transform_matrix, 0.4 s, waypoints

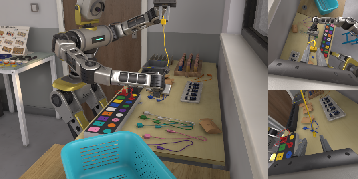R 516 -46 859, -29 79 -53, 96 26 -15, 44. L 483 47 1206, 16 -47 -87, -94 -33 0, 22. Base. Camera 1025 -1172 1320, -47 81 -34, 86 50 0
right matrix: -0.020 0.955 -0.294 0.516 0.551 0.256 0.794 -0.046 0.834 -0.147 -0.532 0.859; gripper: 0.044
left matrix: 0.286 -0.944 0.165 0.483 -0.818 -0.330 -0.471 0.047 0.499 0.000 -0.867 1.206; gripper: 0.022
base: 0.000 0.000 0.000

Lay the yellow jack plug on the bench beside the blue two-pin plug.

right matrix: 0.023 0.947 -0.321 0.505 0.551 0.256 0.794 -0.003 0.834 -0.195 -0.516 0.852
left matrix: 0.286 -0.944 0.165 0.483 -0.818 -0.330 -0.471 0.047 0.499 0.000 -0.866 1.206; gripper: 0.000
